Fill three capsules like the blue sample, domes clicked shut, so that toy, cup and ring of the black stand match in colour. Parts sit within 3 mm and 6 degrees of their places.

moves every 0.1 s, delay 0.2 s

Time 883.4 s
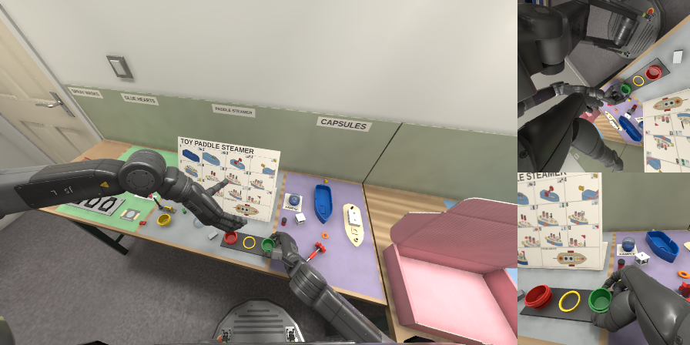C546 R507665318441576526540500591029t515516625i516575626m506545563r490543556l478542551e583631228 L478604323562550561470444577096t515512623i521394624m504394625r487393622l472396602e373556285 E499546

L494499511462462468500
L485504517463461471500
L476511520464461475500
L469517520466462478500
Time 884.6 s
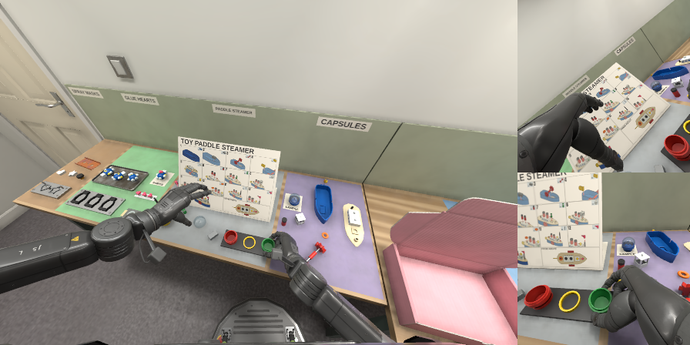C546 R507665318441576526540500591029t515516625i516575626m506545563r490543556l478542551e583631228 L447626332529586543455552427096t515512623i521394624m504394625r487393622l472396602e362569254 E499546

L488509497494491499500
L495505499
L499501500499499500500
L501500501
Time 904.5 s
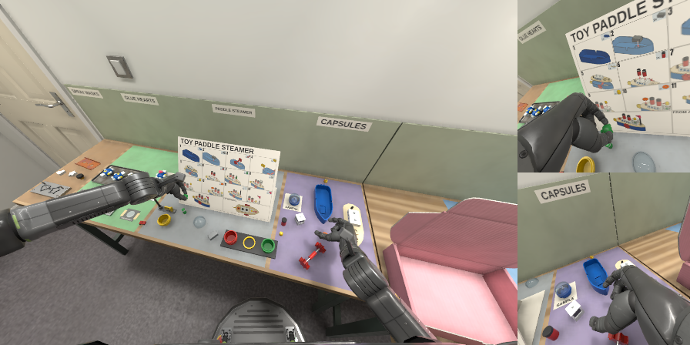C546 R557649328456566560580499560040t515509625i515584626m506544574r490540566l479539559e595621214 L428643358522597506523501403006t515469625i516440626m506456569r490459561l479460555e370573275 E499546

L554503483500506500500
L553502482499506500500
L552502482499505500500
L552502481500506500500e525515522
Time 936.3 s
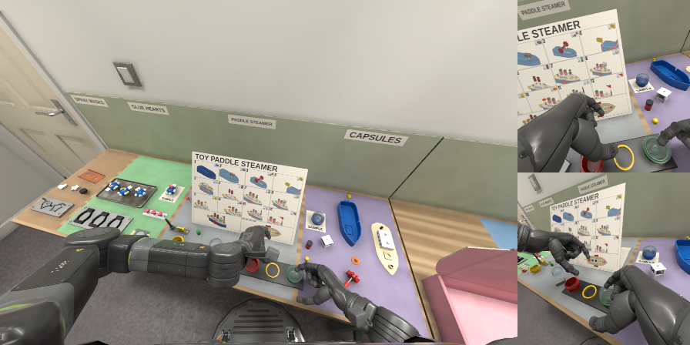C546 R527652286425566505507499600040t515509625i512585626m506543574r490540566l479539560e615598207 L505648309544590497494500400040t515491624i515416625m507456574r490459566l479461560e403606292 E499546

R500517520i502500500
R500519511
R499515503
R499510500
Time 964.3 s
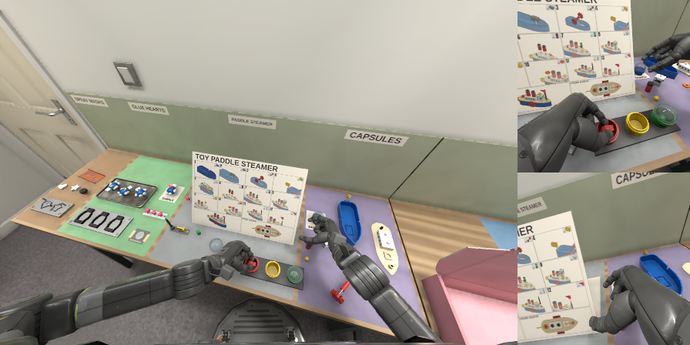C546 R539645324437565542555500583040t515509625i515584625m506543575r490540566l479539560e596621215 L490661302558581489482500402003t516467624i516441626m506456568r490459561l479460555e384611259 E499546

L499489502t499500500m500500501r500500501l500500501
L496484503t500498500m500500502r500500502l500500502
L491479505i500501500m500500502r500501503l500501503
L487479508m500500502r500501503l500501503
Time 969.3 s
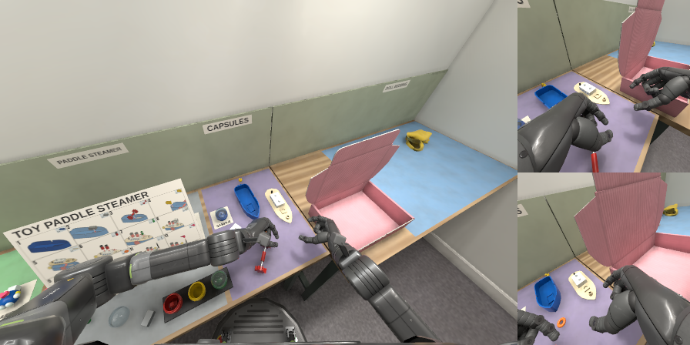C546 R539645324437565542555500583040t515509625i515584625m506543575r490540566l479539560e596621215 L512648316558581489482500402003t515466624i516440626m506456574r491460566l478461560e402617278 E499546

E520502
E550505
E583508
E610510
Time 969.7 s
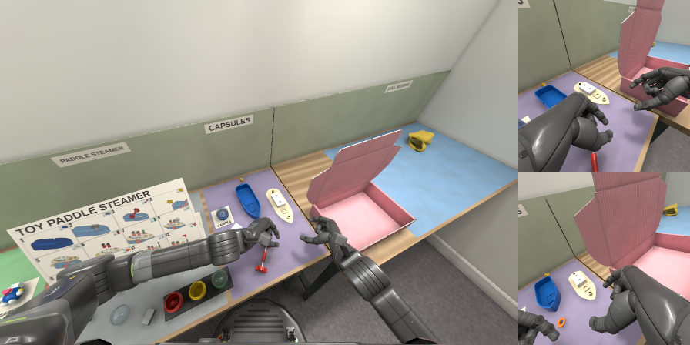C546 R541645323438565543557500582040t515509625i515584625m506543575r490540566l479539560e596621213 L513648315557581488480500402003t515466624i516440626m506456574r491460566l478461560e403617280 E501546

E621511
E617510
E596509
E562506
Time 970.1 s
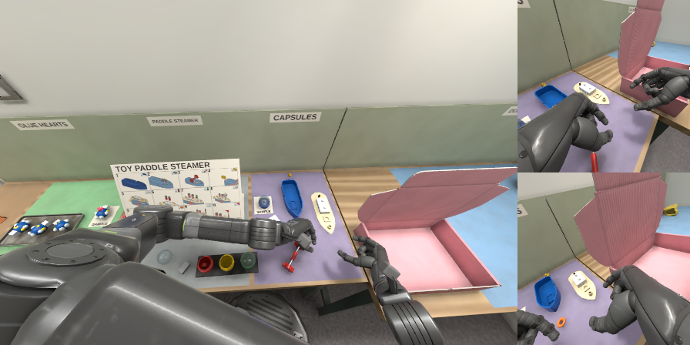C548 R574644298460565565585500552040t515509625i515584625m506543575r490540566l479539560e579621175 L545648302548581466442500419003t515466624i516440626m506456574r491460566l478461560e430616314 E524548

hold
hold
hold
hold
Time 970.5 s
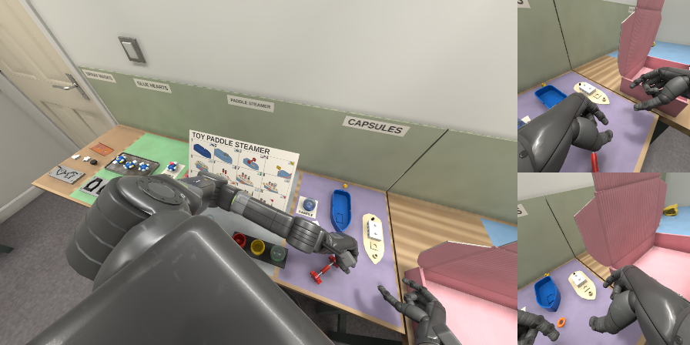C550 R590644269484565574598500521040t515509625i515584625m506543575r490540566l479539560e555620152 L565647283534581452418500442003t515466624i516440626m506456574r491460566l478461560e460615332 E544550

hold
hold
L503496510500496501500t500501500i500499500
L506492520500492502500t500504500i499496500
L508489528501489502500
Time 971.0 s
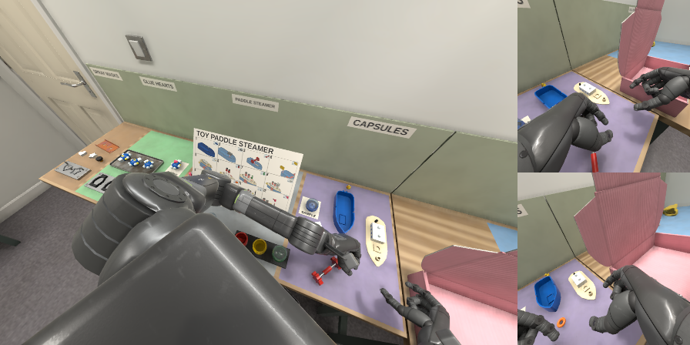C550 R591644268485565575598500520040t515509625i515584625m506543575r490540566l479539560e554620151 L565647282533581452418500443003t515466624i516440626m506456574r491460566l478461560e462615333 E544550

L510488535501486502500
L512488539501485503500e511495505
L513489541502483504500e514494506
L514491543502482504500e515495503
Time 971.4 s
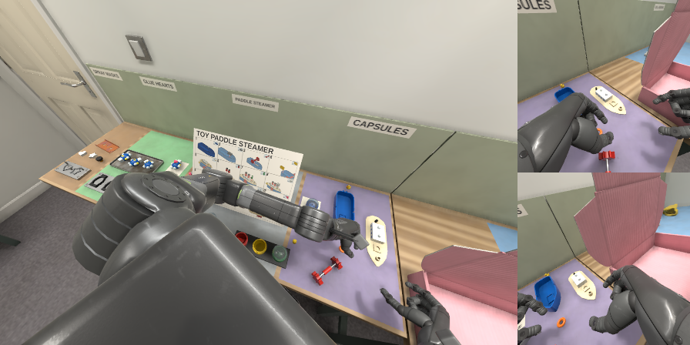C550 R591644268485565575598500520040t515509625i515584625m506543575r490540566l479539560e554620151 L570643295539583459430498429009t515470624i515437626m506456574r491460566l478461560e463614334 E545550

L514494543501482504500e515496502
L513497542501483503500e516497501
L513498542502483503500e517497500
L514499543502483504500e520496499
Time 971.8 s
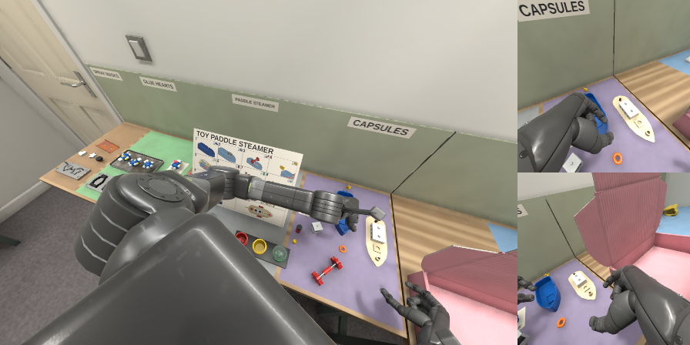C550 R591644268485565575598500520040t515509625i515584625m506543575r490540566l479539560e554620151 L575640312543586470449496414009t515470624i515437626m506456574r491460566l478461560e470612335 E545550

L514501542502483504500e521496499
L514503542502482503500e522496498
L514505543502482503500e523495497
L513506542501483503500e525493496
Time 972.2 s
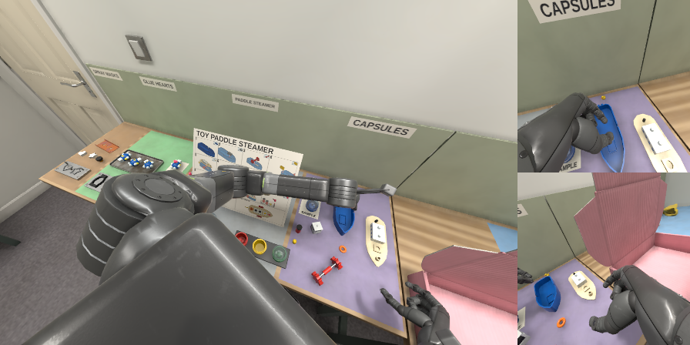C550 R591644268485565575598500520040t515509625i515584625m506543575r490540566l479539560e554620151 L582640334544589486476496403009t515470624i515437626m506456574r491460566l478461560e478610335 E545550

L513509542501483504500e527493495
L513511540502483504500e529492493
L512513538502484503500e529491492
L510511532502487502500
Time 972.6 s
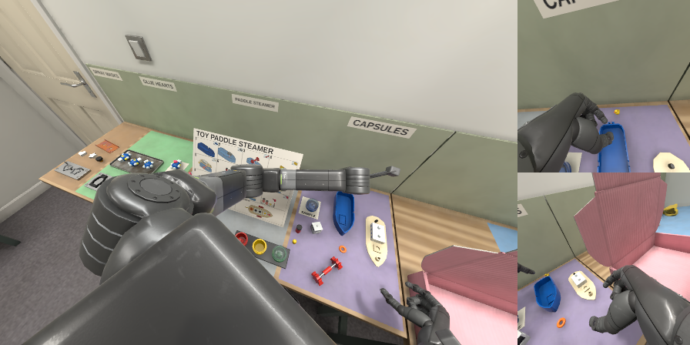C550 R591644268485565575598500520040t515509625i515584625m506543575r490540566l479539560e554620151 L588644352541591498502497400009t515470624i515437626m506456574r491460566l478461560e489607333 E545550

L508509524501490502500
L505506516501493501500
L502503509501496500500
L500500504
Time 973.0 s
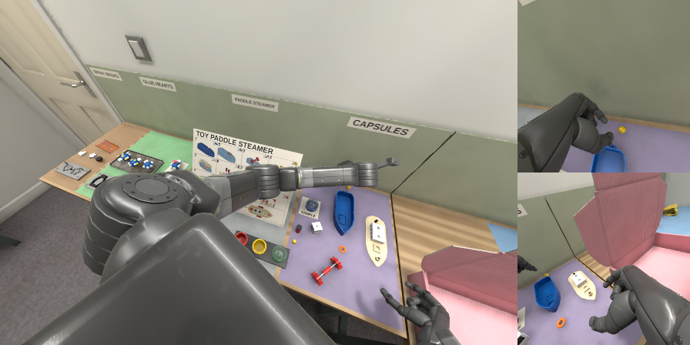C550 R591644268485565575598500520040t515509625i515584625m506543575r490540566l479539560e554620151 L593649365537593507520499402009t515470624i515437626m506456574r491460566l478461560e500604330 E545550

hold
hold
hold
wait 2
L498499500
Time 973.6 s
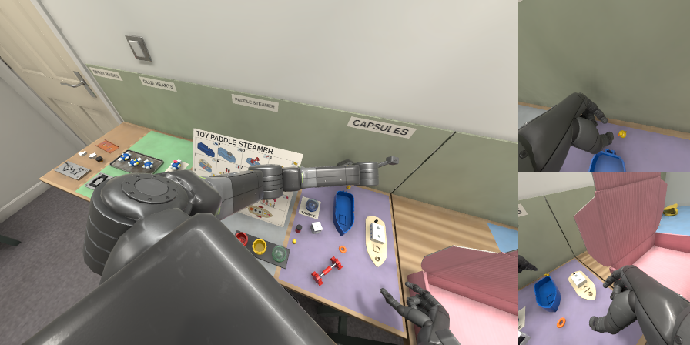C550 R591644268485565575598500520040t515509625i515584625m506543575r490540566l479539560e554620151 L593649367537593508523500403009t515470624i515437626m506456574r491460566l478461560e502603329 E545550

hold
hold
hold
L504508501
L508516502
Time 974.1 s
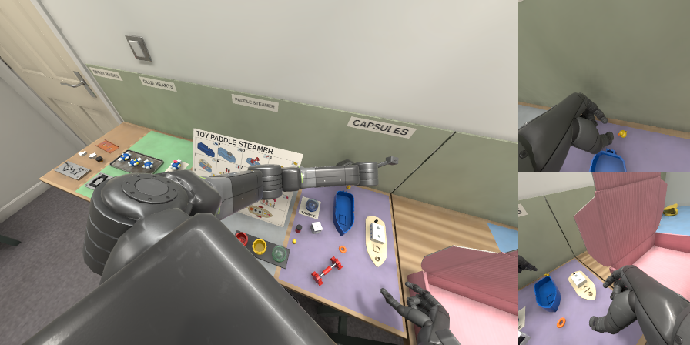C550 R591644268485565575598500520040t515509625i515584625m506543575r490540566l479539560e554620151 L593649367537593508523500403009t515470624i515437626m506456574r491460566l478461560e502603329 E545550

L511522502500499501500
L511524503
L509522502
L504517501
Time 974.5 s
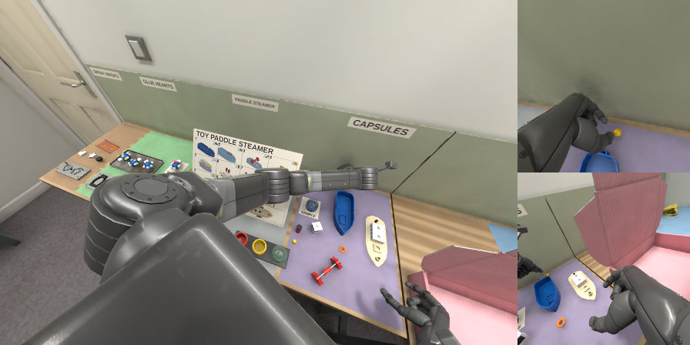C550 R591644268485565575598500520040t515509625i515584625m506543575r490540566l479539560e554620151 L597657368536593508523500403009t515470624i515437626m506456574r491460566l478461560e506603326 E545550

L501511501
L500507501
hold
hold
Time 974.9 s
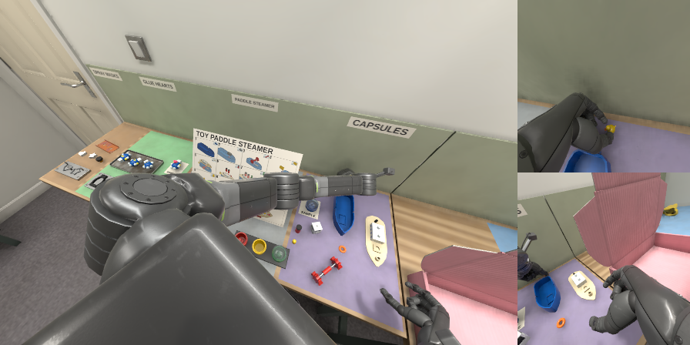C550 R591644268485565575598500520040t515509625i515584625m506543575r490540566l479539560e553620151 L599664368536593509523500403009t515470624i515437626m506456574r491460566l478461560e512602321 E545550

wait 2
Lt500494500i501506500
hold
Li501507500
Lt500495500i501507500
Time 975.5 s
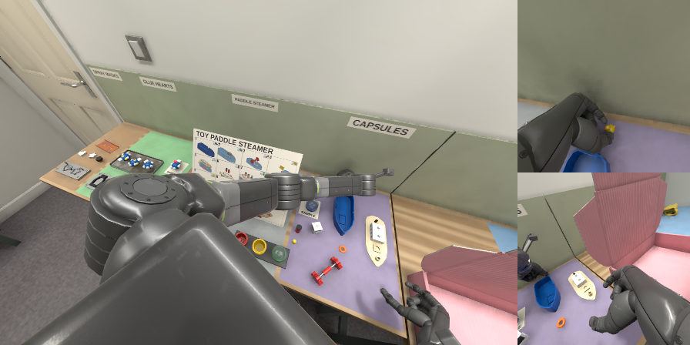C550 R591644268485565575598500520040t515509625i515584625m506543575r490540566l479539560e554620151 L599665368536593509523500403007t515469624i515438626m506456574r491460566l478461560e513601320 E545550

Lt499497500i500504500
Lt500498499i500503498m500500499r500500499l501500499
Lt500499499m500500498
Lr500500498l500500498
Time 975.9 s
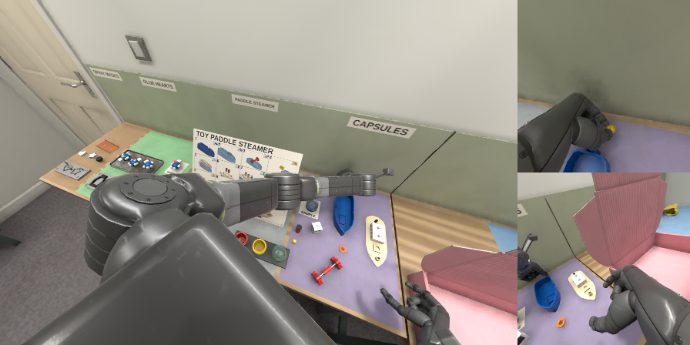C550 R591644268485565575598500520040t515509625i515584625m506543575r490540566l479539560e554620151 L599665368536593509523500403000t515465625i516443627m506456574r491460566l478461560e513601320 E545550

hold
hold
L500493500
L499486499
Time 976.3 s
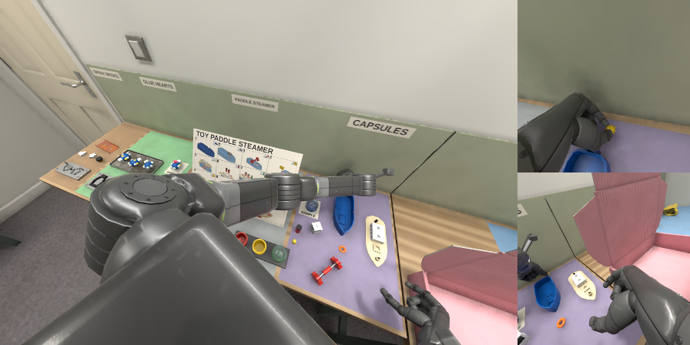C550 R591644268485565575598500520040t515509625i515584625m506543575r490540566l479539560e554620151 L599665368536593509523500403000t515465625i516444625m506456573r491460564l478461558e513601320 E545550

L496478494500502500500
L492475487500504500500e478506517
L486473476500506500500
L480474465500509500500
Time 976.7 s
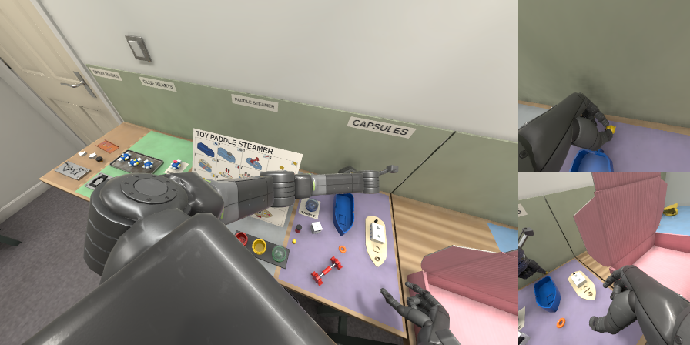C550 R591644268485565575598500520040t515509625i515584625m506543575r490540566l479539560e553620151 L598658366536593508521500402000t515465625i516444625m506456573r491460564l478461558e509602323 E544550

L475476461500512500500
L472481462499514500500
L468485463499517500500e460507514
L466488467499518500500e459503515
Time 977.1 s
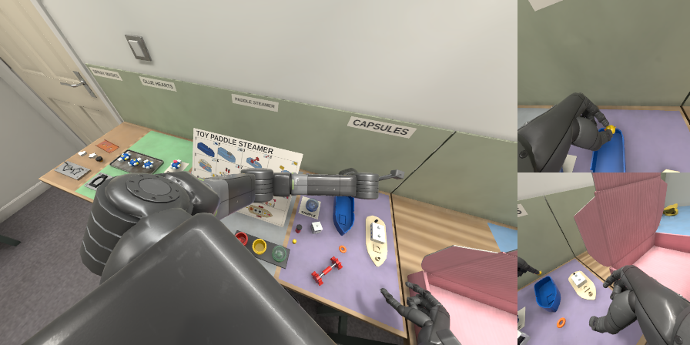C550 R591644268485565575598500520040t515509625i515584625m506543575r490540566l479539560e554620151 L589647351537593503507501400000t515465625i516444625m506456573r491460564l478461558e496607329 E545550

L466492469499518500500e459502513
L465494470499519501500e460501511
L466495472500519501500e461498510
L466497473500518500500e461495510
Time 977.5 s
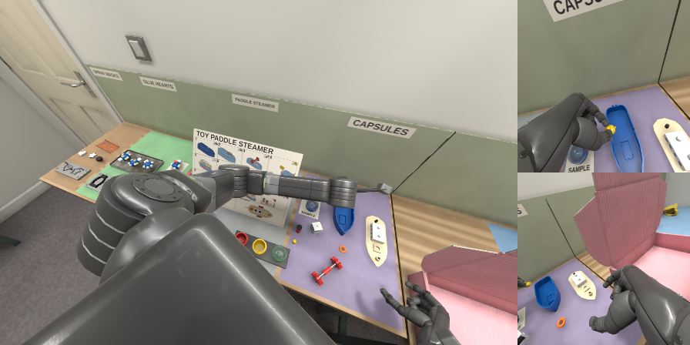C550 R591644268485565575598500520040t515509625i515584625m506543575r490540566l479539560e554620151 L576642338537593494484500401000t515465625i516444625m506456573r491460564l478461558e478610335 E545550

L465498475499518500500
L465498476499518500500
L464499478499518500500
L463500479499518501500
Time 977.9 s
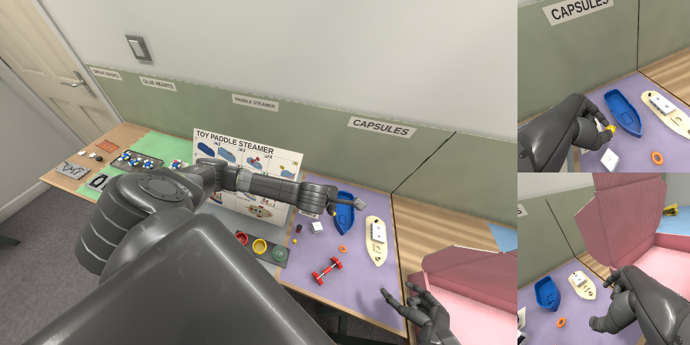C550 R591644268485565575598500520040t515509625i515584625m506543575r490540566l479539560e554620151 L561641326534593485457501410000t515465625i516444625m506456573r491460564l478461558e461608340 E545550

L461501481500518500500e457477506
L459502482500519500500
L457502485499518500500
L454504486499518501500
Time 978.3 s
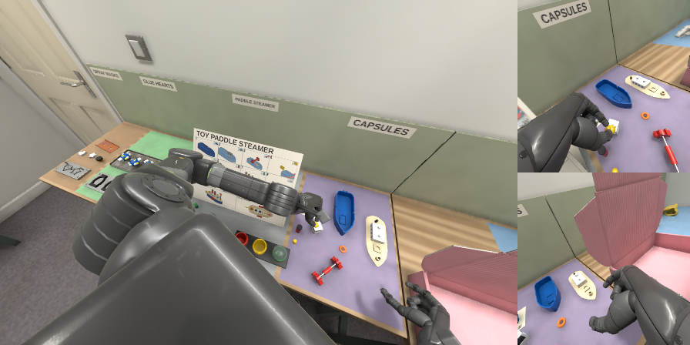C550 R591644268485565575598500520040t515509625i515584625m506543575r490540566l479539560e554620151 L542641315528593475432501427000t515465625i516444625m506456573r491460564l478461558e442601342 E545550

L453506490500517500500
L452507493499517500500
L453508495499516500500
L457507497500514500500
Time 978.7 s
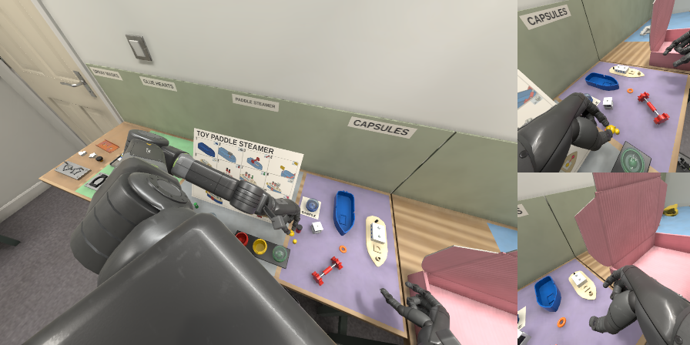C550 R591644268485565575598500520040t515509625i515584625m506543575r490540566l479539560e554620151 L524642310521593470417500445000t515465625i516444625m506456573r491460564l478461558e422585342 E545550

L464506497500512500500
L472505498499509501500
L483503499499506501500
L491502499500504500500
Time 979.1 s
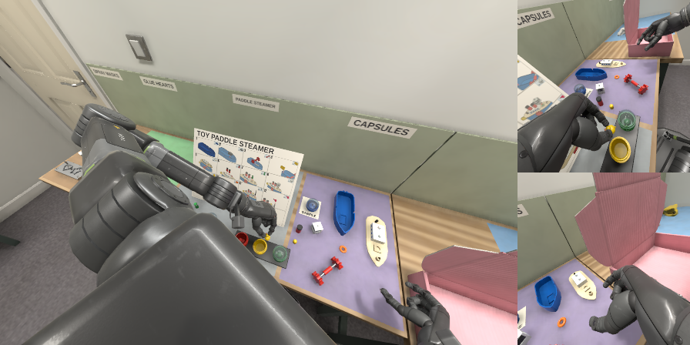C550 R591644268485565575598500520040t515509625i515584625m506543575r490540566l479539560e555620151 L503646308513593465406500466000t515465625i516444625m506456573r491460564l478461558e409566339 E545550

L496500499500502500500
hold
hold
hold
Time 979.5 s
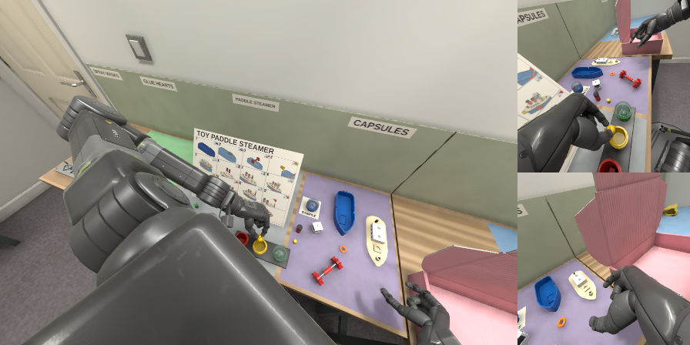C550 R591644268485565575598500520040t515509625i515584625m506543575r490540566l479539560e555620151 L498647307511593465404500470000t515465625i516444625m506456573r491460564l478461558e406561338 E545550

hold
L502500501
L503500500
hold
L502499500
hold
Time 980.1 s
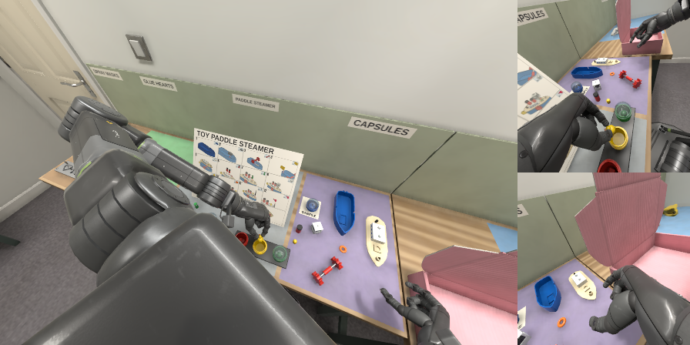C550 R591644268485565575598500520040t515509625i515584625m506543575r490540566l479539560e555620151 L499647307511593464405500470000t515465625i516444625m506456573r491460564l478461558e407562338 E545550

hold
L501503498502500501500
L501506496505500502500
L501509495508500503500
L502511495509500503500
L502515495508500502500
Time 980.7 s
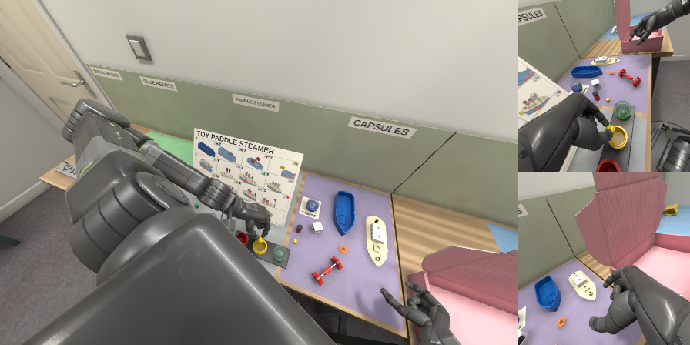C550 R591644268485565575598500520040t515509625i515584625m506543575r490540566l479539560e555620151 L499648306510594467405500470000t515465625i516444625m506456573r491460564l478461558e407564338 E545550

L501518495506500502500
L500517498
L500514500501500501500
L501509500
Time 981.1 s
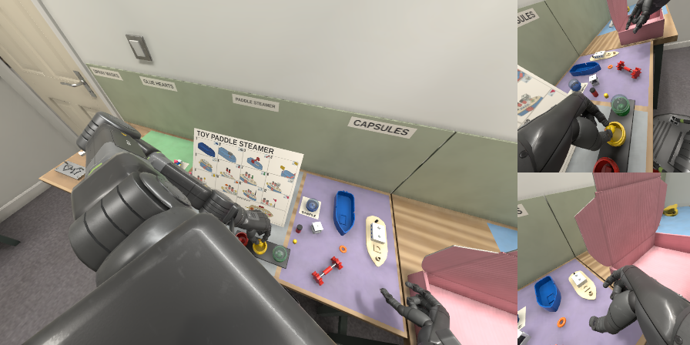C550 R591644268485565575598500520040t515509625i515584625m506543575r490540566l479539560e555620151 L499655304507598479404500470000t515465625i516444625m506456573r491460564l478461558e409572338 E545550

L501505500
L501502500
hold
hold
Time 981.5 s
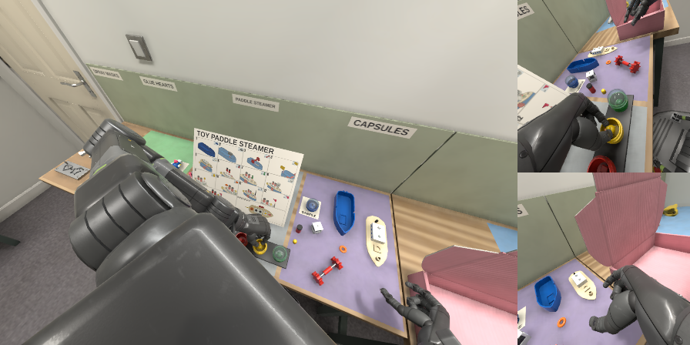C550 R591644268485565575598500520040t515509625i515584625m506543575r490540566l479539560e555620151 L499660304506598480404500470000t515465625i516444625m506456573r491460564l478461558e410576338 E545550

Li500501500m500500499
Lt500499500m500500499
Lt500501500i500499500m500500501
Lt500502500m500500501
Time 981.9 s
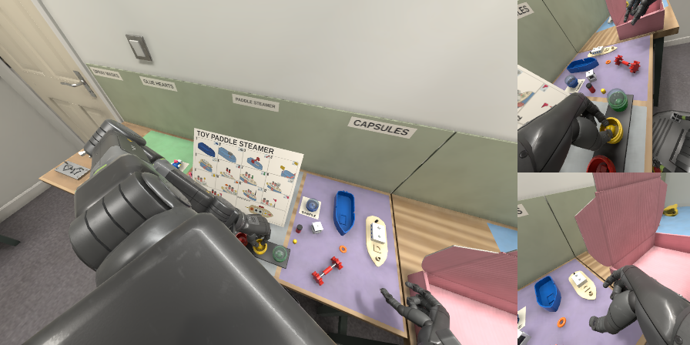C550 R591644268485565575598500520040t515509625i515584625m506543575r490540566l479539560e555620151 L499660304506598480404500470000t515465625i516444625m506456572r491460564l478461558e410576338 E545550

Lt500502500i500498500
Li499497500
Lr500500501l500500501
Lt500499500i500498500m500500501r500500502
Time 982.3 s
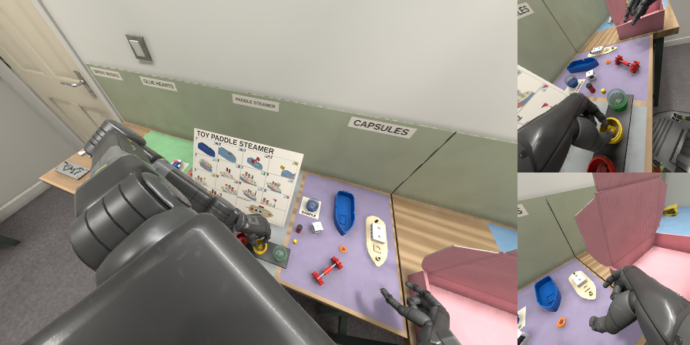C550 R591644268485565575598500520040t515509625i515584625m506543575r490540566l479539560e555620151 L499660304506598480404500470003t515467625i516443625m506456573r491460564l478461558e410576338 E545550

hold
hold
L501499501
L501497501
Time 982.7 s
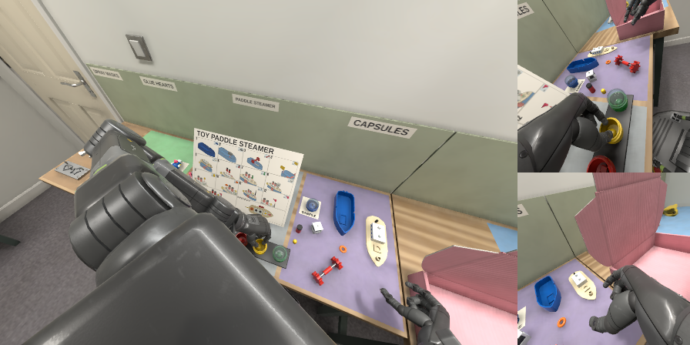C550 R591644268485565575598500520040t515509625i515584625m506543575r490540566l479539560e555620151 L499660304506598480404500470003t515467625i516441625m506456574r491460566l478461559e410576338 E545550

L501495500
L501490500l501500501
L502486502
L504484508
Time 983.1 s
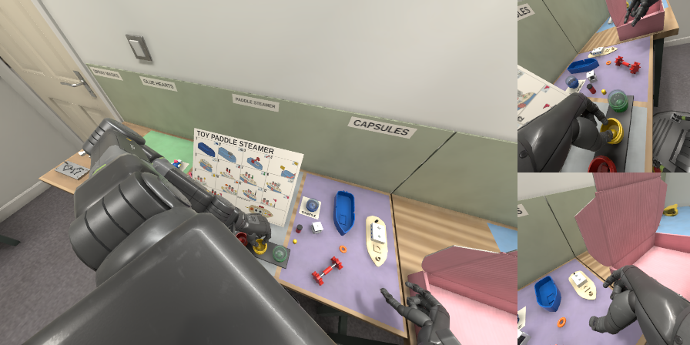C550 R591644268485565575598500520040t515509625i515584625m506543575r490540566l479539560e555620151 L499658304506598480404500470003t515467625i516441625m506456574r491460566l478461559e410575338 E545550

L506485513
L506489514
L505493511i499499500
L503496506
